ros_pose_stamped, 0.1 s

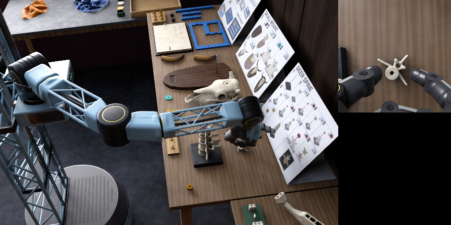R 879 -280 913, 6 37 -93, 99 -15 0, 39, tips 0 -29 176, 30 125 157, 0 33 178, -30 -25 119. Base. Camera 535 -1292 2041, 4 74 -67, 99 -12 -8
pose: {position: {x: 0.8786, y: -0.2805, z: 0.9132}, orientation: {x: -0.743, y: -0.641, z: -0.145, w: 0.124}}
gripper: {position: 0.0386}
thumb: {thumb_x: 0.0000, thumb_y: -0.0293, thumb_z: 0.1763}
index: {index_x: 0.0303, index_y: 0.1252, index_z: 0.1565}
middle: {middle_x: 0.0000, middle_y: 0.0326, middle_z: 0.1782}
ring: {ring_x: -0.0303, ring_y: -0.0251, ring_z: 0.1191}
base: {forward: 0.0000, left: 0.0000, turn_left: 0.000}

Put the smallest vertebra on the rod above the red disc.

pose: {position: {x: 0.8747, y: -0.2850, z: 0.8958}, orientation: {x: -0.740, y: -0.645, z: -0.145, w: 0.125}}
gripper: {position: 0.0382}
thumb: {thumb_x: 0.0000, thumb_y: -0.0300, thumb_z: 0.1763}
index: {index_x: 0.0303, index_y: 0.1276, index_z: 0.1538}
middle: {middle_x: 0.0000, middle_y: 0.0331, middle_z: 0.1784}
ring: {ring_x: -0.0303, ring_y: -0.0254, ring_z: 0.1199}
